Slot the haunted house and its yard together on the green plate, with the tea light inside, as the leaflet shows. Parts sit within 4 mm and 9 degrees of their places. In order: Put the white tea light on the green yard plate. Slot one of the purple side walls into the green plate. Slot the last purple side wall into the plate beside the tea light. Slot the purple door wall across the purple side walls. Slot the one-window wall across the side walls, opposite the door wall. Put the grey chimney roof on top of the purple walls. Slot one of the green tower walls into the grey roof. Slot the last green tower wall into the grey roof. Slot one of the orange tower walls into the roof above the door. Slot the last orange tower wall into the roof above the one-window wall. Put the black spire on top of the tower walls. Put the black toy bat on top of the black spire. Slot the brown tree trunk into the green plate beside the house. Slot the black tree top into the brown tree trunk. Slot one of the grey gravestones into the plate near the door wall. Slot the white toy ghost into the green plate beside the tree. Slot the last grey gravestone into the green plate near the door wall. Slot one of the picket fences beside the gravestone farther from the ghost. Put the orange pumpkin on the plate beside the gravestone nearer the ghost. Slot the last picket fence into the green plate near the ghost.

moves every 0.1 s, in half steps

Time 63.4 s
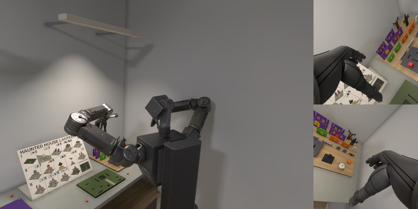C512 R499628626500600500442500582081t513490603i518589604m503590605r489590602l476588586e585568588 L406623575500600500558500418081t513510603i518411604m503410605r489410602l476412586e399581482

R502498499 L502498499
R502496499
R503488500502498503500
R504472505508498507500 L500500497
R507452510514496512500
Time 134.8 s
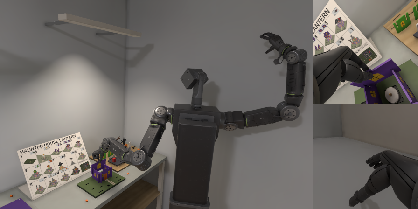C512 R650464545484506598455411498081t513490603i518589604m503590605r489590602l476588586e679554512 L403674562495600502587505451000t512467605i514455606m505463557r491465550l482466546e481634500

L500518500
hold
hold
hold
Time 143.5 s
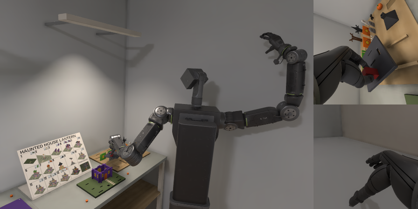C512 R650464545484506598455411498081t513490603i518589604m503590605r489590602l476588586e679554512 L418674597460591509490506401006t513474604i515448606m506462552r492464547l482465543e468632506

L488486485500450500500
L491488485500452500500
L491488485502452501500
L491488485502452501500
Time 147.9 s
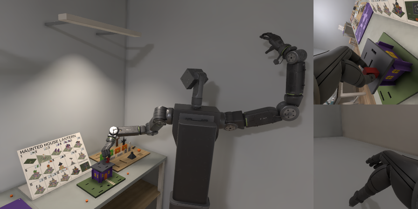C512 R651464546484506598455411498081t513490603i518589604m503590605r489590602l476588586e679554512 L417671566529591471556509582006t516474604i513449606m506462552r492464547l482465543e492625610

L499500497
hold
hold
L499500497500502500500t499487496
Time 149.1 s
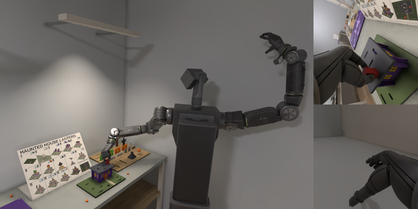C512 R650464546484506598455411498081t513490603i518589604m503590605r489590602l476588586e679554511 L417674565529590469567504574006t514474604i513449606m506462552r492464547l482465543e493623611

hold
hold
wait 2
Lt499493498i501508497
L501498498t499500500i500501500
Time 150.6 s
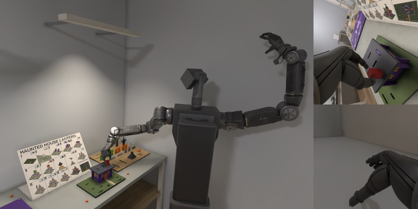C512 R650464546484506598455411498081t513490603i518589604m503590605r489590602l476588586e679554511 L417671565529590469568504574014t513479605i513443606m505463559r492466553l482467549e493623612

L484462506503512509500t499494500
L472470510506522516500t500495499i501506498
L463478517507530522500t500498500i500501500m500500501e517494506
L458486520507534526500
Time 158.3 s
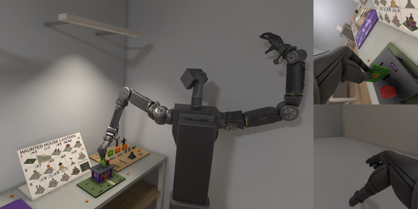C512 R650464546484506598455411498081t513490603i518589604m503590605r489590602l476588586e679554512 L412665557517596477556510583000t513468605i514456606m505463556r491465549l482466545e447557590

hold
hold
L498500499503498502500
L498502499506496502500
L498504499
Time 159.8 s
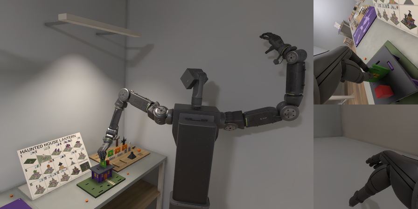C512 R650464546484506598455411498081t513490603i518589604m503590605r489590602l476588586e679554512 L412669557517597480554508584000t513468605i514456606m505463556r491465549l482466545e445559590

Lt501495499i501504499
L500498500t500501500i500499500
hold
Lt500502499i499498500
L501498498t500501499i499497500
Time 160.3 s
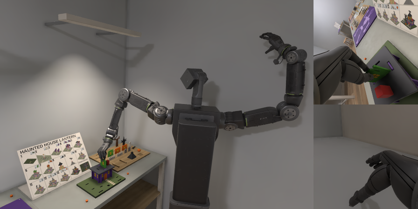C512 R650464546484506598455411498081t513490603i518589604m503590605r489590602l476588586e679554512 L412669558517597480554508584000t512471605i514456606m505463556r491465549l482466545e445559590

L501496498t500502500i499495501
L501494498t500506500i498485501m500501502r500500502l500500501
L500490500i498484500m500501504r500501504l500501502
L500476500t500502499i499492499m500500505l501502503
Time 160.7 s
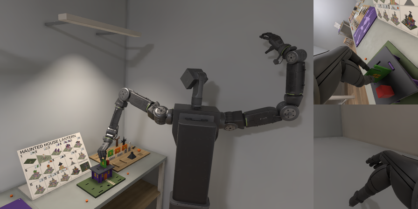C512 R650464546484506598455411498081t513490603i518589604m503590605r489590602l476588586e679554512 L412668557517597480554508584009t512476605i512446607m505463559r491466552l482467546e446558590

L498460503501502503500i500500498m500500504r500501504
L495448516501510510500t500498500l500500501
L493446529500520519500l500500501
L491456544499528523500m500500501r500500501e568484571
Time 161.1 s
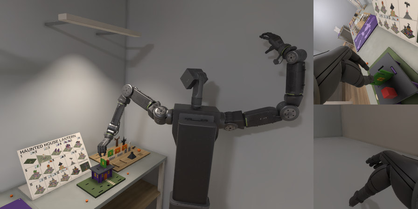C512 R650464546484506598455411498081t513490603i518589604m503590605r489590602l476588586e679554512 L410660560509598480559511580007t512474605i513447606m505463561r491466555l482468548e451553593

L491468554499532528500l500500501e580506586
L491482558497536527500
L490492560497538527500l500499501
L491500561495538526500
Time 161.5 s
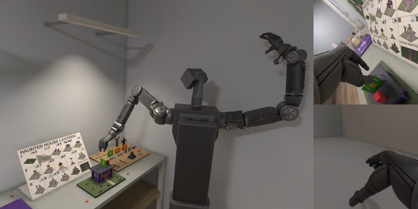C512 R650464546484506598455411498081t513490603i518589604m503590605r489590602l476588586e679554512 L408656570489597478571523566007t512474605i513447606m505463562r491466555l482468549e465556609

L491504561494540524500
L492508564491540521500
L492512567491540518500
L494516568489542514500e658688529
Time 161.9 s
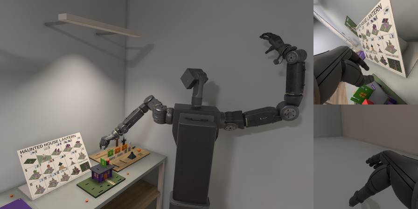C512 R651464546484506598455411498081t513490603i518589604m503590605r489590602l476588586e679554512 L405657581472593478581535547007t512474605i513447606m505463562r491466555l482467550e488577623

L496522572487542513500e649694499
L496526576487544508500e619672475
L496528579488546507500e586636463
L496530579489546502500e558604462
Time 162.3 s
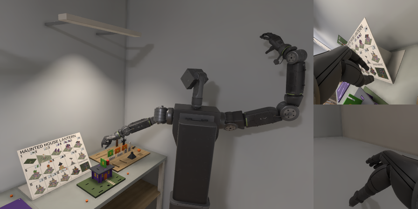C512 R651464546484506598455411498081t513490603i518589604m503590605r489590602l476588586e679554511 L404661594462590480588542522007t512474605i513447606m505463562r491466555l482467550e509605622

L496530579488546500500e542578465
L496530579487546494500e524560470
L498530577488546490500e514546475
L499530578490544486500e502534482
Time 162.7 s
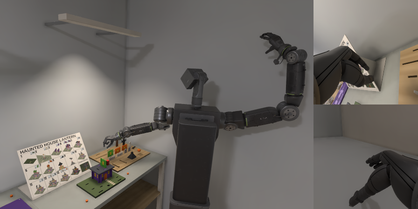C512 R651464546484506598455411498081t513490603i518589604m503590605r489590602l476588586e679554512 L404666607461590483592539495007t512474605i513447606m505463562r491466555l482467550e514616617

L499530575491542485500e492520490
L501532572493542481500e481506500
L500532569495540478500e475500503
L503532569496540473500
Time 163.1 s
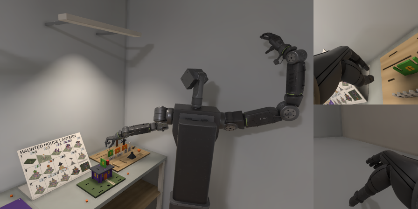C512 R651464546484506598455411498081t513490603i518589604m503590605r489590602l476588586e679554511 L405672620468594488592528472007t512474605i513447606m505463562r491466555l482467550e512618616

L502534566497538472500
L503536562499534473500
L503536554500530474500
L503534543501524477500
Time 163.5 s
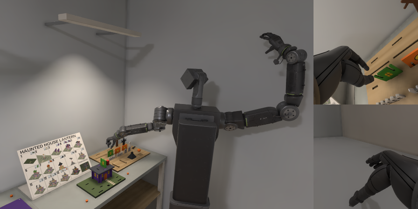C512 R651464546484506598455411498081t513490603i518589604m503590605r489590602l476588586e679554511 L406679631481598491588513454007t512474605i513447606m505463562r491466555l482467550e506619616

L503530528500518481500
L502520516
hold
L500504500501502498500
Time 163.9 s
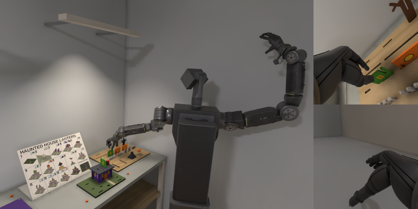C512 R650464546484506598455411498081t513490603i518589604m503590605r489590602l476588586e679554511 L407682634487599492585508449007t512474605i513447606m505463562r491466555l482467550e502619615

L498500499
hold
hold
L498506499
L497516498
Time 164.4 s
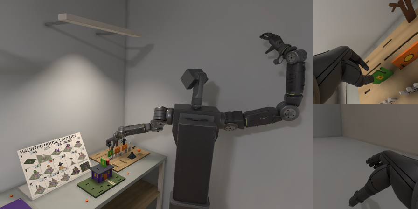C512 R651464546484506598455411498081t513490603i518589604m503590605r489590602l476588586e679554511 L407682634487599492585507448007t512474605i513447606m505463562r491466555l482467550e501620615

L497526498
L497530498t500496500i500503500
L498528499t501494500i501506500
L499520497t500494500
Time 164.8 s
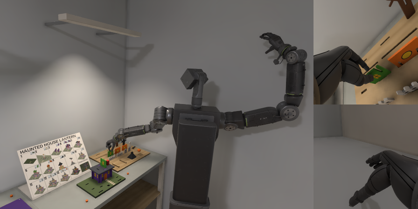C512 R651464546484506598455411498081t513490603i518589604m503590605r489590602l476588586e679554511 L406687634487599492585507448003t512472605i513449606m505463562r491466555l482467550e500622614

L499512497t500494500i501506500
L499506497t500494500i501506500
hold
Lt501495498i501506498m500500499
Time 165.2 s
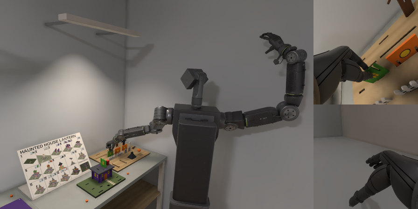C512 R651464546484506598455411498081t513490603i518589604m503590605r489590602l476588586e679554511 L407688634487599493585508448000t512467606i514454606m505463562r491466555l482467550e500623613

L498498499t501494497i501507497m500500497r500500498l501500498
L498494499t501491497i501508497
L498478496502498501500t501489497i501509497m500500497r500500497
L497458491501496503500t501490498m500500497l500500498e509476515
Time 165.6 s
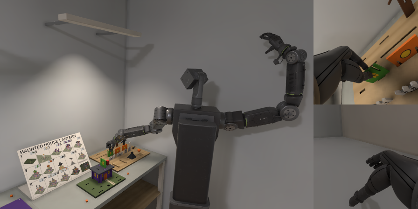C512 R650464546484506598455411498081t513490603i518589604m503590605r489590602l476588586e679554511 L406687634487599493585508449000t513466605i514454606m505463559r492466553l482467548e500622613

L490440472500486507500
L481428452501476513500t501491497m500500498r500500498
L473430432502468516500m500500498l500499499
L470436421501462517500
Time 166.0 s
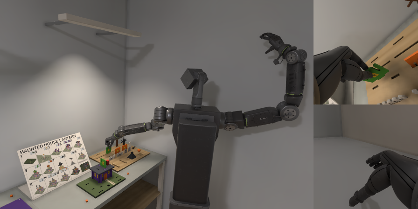C512 R651464546484506598455411498081t513490603i518589604m503590605r489590602l476588586e679554511 L404677628482598492590513458000t512466605i514454606m505463557r492466551l482467546e503618616

L472444415504458517500
L474452412504456517500r500499499l500499499
L477458411505456515500
L481462409504454512500e486458517
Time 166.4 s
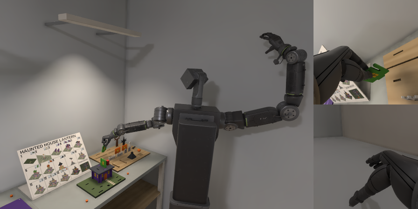C512 R651464546484506598455411498081t513490603i518589604m503590605r489590602l476588586e679554511 L399668613475596489596523482000t512466605i514454606m505463556r492466550l482466545e503614618

L483464408505454510500e480450520
L486468408506454509500e471444519
L489470407507454507500
L492472406509454504500
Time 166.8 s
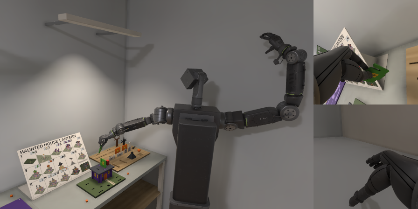C512 R651464546484506598455411498081t513490603i518589604m503590605r489590602l476588586e679554511 L397663600473595486596528505000t512466605i514454606m505463556r492465550l482465545e500605621

L496476407509454501500
L499478406508454498500
L502480408508454495500
L505482408508454495500
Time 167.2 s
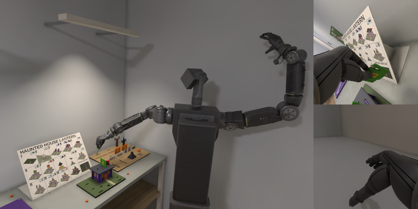C512 R651464546484506598455411498081t513490603i518589604m503590605r489590602l476588586e679554512 L396658583477596484590527535000t512466605i514454606m505463556r492465550l482465545e490593623

L509486408507454493500
L514490409508454491500
L517494411508456488500
L521500413507456485500
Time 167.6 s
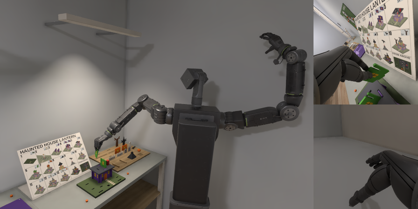C512 R651464546484506598455411498081t513490603i518589604m503590605r489590602l476588586e679554512 L398656570484597484580522556000t512466605i514454606m505463556r492465550l482465545e473572617

L523506413505458484500
L528516416505458482500
L529526423502462482500
L526536438501466484500
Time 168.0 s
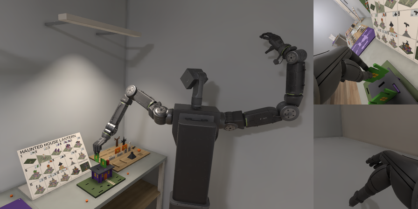C512 R650464546484506598455411498081t513490603i518589604m503590605r489590602l476588586e679554512 L403658554499599485563513576000t512466605i514454606m505463556r492465550l482465545e454555598

L518544457500476488500
L511544476
L505532489
L502516497501498498500
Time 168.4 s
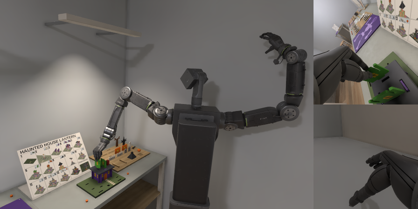C512 R650464546484506598455411498081t513490603i518589604m503590605r489590602l476588586e679554512 L405665548505599485555510583000t512466605i514454606m505463556r492465550l482465545e447558592

hold
hold
hold
hold
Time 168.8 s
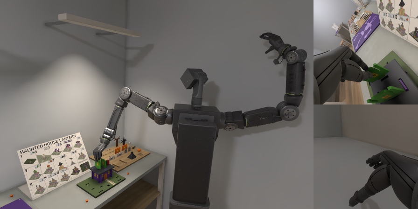C512 R650464546484506598455411498081t513490603i518589604m503590605r489590602l476588586e679554512 L406665548506599485555509583000t512466605i514454606m505463556r492465550l482465545e447558591

L499502502501498498500
L498504503503496499500
L498506503504496498500
L499506502
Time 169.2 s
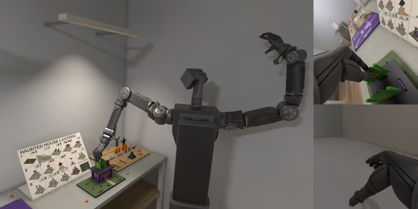C512 R650464546484506598455411498081t513490603i518589604m503590605r489590602l476588586e679554512 L405666549507599486554508584000t512466605i514454606m505463556r492465550l482465545e446558590

L500510500
L502512501
L502514501
L502514501
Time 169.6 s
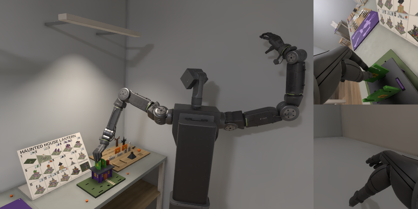C512 R650464546484506598455411498081t513490603i518589604m503590605r489590602l476588586e679554512 L405668549507599487554507584000t512466605i514454606m505463556r492465550l482465545e445559589

hold
L501504498
hold
hold
